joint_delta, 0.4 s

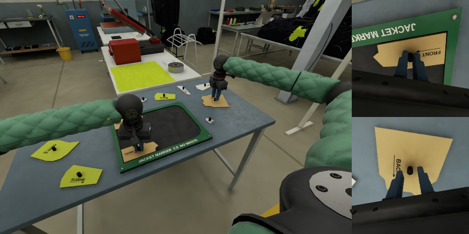R joints 66 77 -68 95 84 -89 -66, 718 -653 28, 0 0 -100, -99 11 0, 30. L joints 82 20 -90 117 -98 90 -110, 569 -117 24, 0 0 -100, 46 89 0, 12. Torso joints 585. Base. Camera 137 -48 528, 67 -38 -64, -49 -87 0

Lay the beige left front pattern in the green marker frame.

R492499498497497510499500 L498503498505497499503489 B500500500
